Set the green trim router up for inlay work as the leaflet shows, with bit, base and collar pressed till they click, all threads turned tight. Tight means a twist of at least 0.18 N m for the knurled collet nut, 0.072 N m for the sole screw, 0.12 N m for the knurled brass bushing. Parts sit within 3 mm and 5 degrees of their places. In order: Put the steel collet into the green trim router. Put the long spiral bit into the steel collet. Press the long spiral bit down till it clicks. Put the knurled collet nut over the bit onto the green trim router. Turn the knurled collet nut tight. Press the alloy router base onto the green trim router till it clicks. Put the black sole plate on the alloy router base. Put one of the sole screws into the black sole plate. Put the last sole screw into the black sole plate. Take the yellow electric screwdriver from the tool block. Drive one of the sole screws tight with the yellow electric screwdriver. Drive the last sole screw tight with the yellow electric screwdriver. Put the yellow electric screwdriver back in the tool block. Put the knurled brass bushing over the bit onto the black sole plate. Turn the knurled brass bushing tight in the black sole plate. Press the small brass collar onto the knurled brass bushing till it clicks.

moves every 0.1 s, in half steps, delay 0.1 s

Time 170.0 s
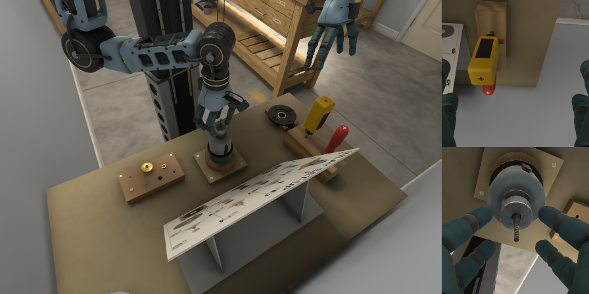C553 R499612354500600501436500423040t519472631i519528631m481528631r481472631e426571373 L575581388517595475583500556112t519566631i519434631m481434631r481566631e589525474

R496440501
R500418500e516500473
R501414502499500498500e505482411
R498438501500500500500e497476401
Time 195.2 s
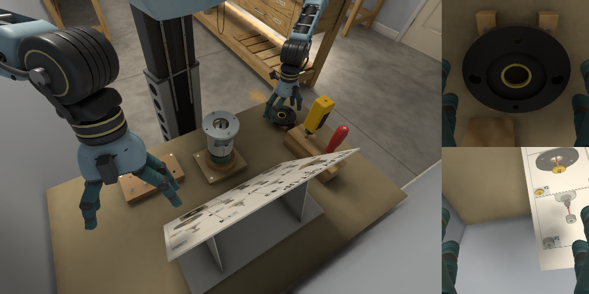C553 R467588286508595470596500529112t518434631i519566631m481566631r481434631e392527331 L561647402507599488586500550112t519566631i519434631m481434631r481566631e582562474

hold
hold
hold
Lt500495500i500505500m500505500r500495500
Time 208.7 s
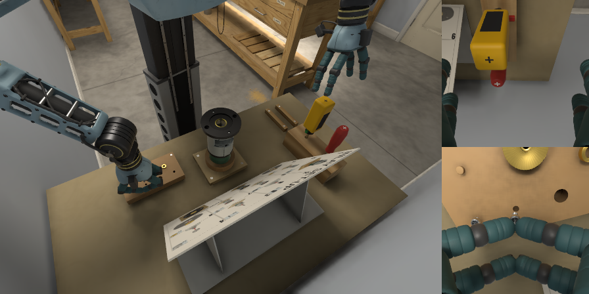C553 R448644321500600500597500525000t519492609i519508609m481506608r481494608e394537330 L579588371516595473586500552112t519566631i519434631m481434631r481566631e591544459

R532372518500464500500
R548376528500462500500
R563382533500462500500
R577392539501460502500
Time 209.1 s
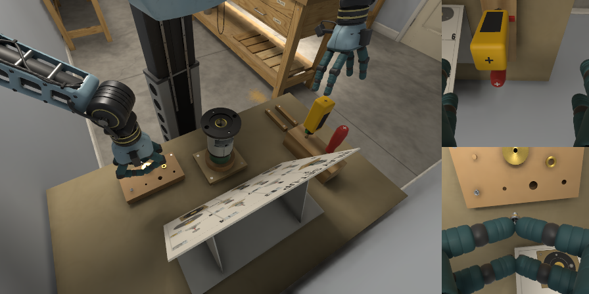C553 R454623324500600499590500544000t519492609i519508609m481506608r481494608e389529334 L579588371516595473586500552112t519566631i519434631m481434631r481566631e591544459

R587402544501460502500
R598416548500460500500
R606428554500460500500e582546444
R613440558502460499500
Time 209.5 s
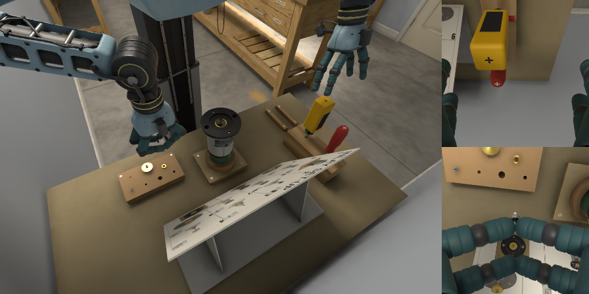C553 R469607331500600499578501563000t519492609i519508609m481506608r481494608e394531330 L579588371516595473586500552112t519566631i519434631m481434631r481566631e591544459

R616448559500460500500
R619460560500460500500
R621468561500462500500
R622480563502462499500
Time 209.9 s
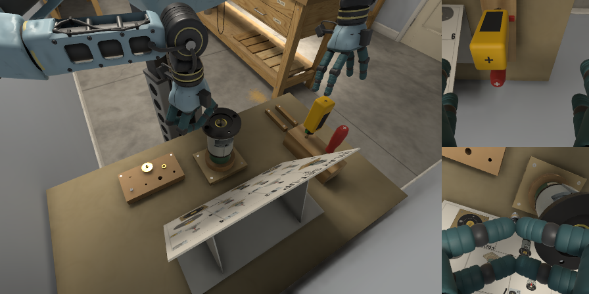C553 R488599341499600500561501579000t519492609i519508609m481506608r481494608e412540320 L579588371516595473585500552112t519566631i519434631m481434631r481566631e591544459

R622492563501462497500e652532487
R617510561499462498500e642526501 Le504492499
R605526557499464498500
R573540538499474498500
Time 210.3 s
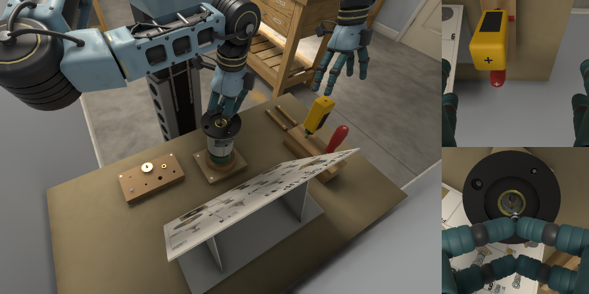C553 R509598351499600500543501591000t519492609i519508609m481506608r481494608e438546317 L579588371516595473585500552112t519566631i519434631m481434631r481566631e591544459

R538548523501484497500
R511538507
R498522501
hold
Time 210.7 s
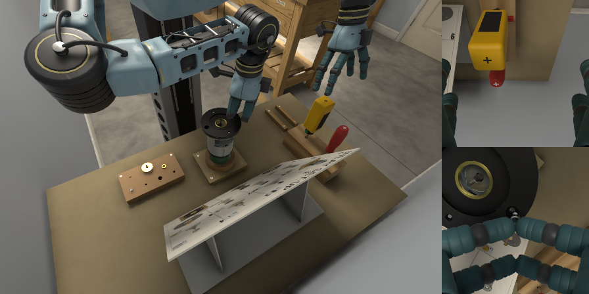C553 R516605354499600500534500594000t519492609i519508609m481506608r481494608e449550319 L580588371516595473586500552112t519566631i519434631m481434631r481566631e591543459

hold
hold
hold
R498500501
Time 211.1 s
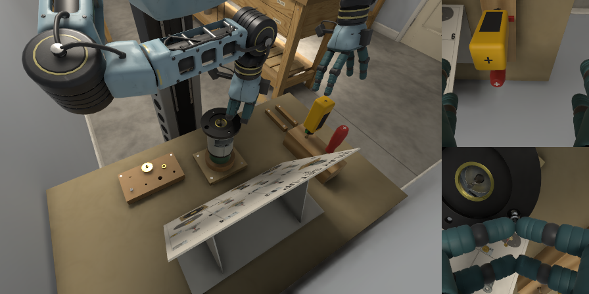C553 R516606354500600500534500594000t519492609i519508609m481506608r481494608e448550319 L579588371516595473586500552112t519566631i519434631m481434631r481566631e591543459

R500502500
R499504498
R500506500
R498508501
hold
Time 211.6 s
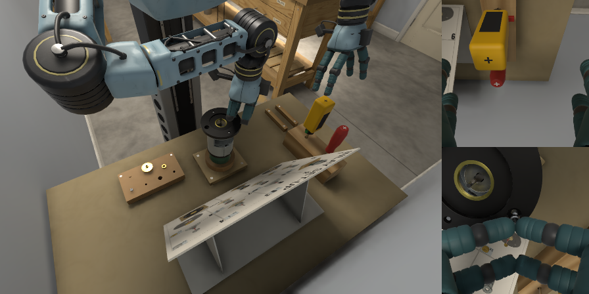C553 R516606354500600500534500594000t519492609i519508609m481506608r481494608e448550319 L579588371516595473586500552112t519566631i519434631m481434631r481566631e591543459

R498506501
hold
R498504501
R498504501
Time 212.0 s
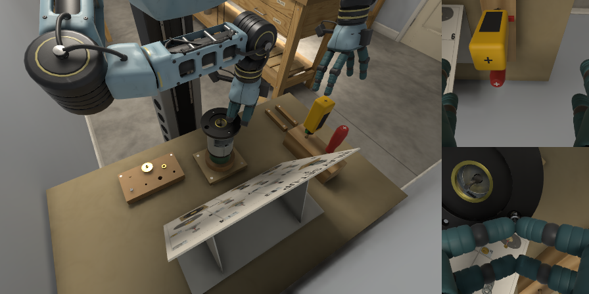C553 R516608354500600500534500594000t519492609i519508609m481506608r481494608e448551319 L579588371516595473586500552112t519566631i519434631m481434631r481566631e591543459

R498504501
R498504501
R498504501
R498506501
